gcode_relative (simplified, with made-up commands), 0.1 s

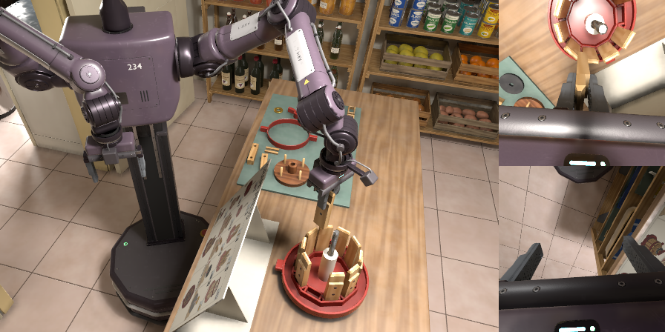R 320 -32 1098, 0 0 -100, 0 100 0, 110. L 516 464 1115, 0 -1 -100, 48 -88 1, 15. Base. Camera 1113 150 1856, -70 15 -70, 19 98 2

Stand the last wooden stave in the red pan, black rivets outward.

T1 G91 G1 X0.5 Y-0.8 Z-0.1
T2 G91 G1 X0.5 Y-0.8 Z0.1 A0.0 B0.0 C0.0 S0.0
M100 (base) 16.9 -16.4 1.2
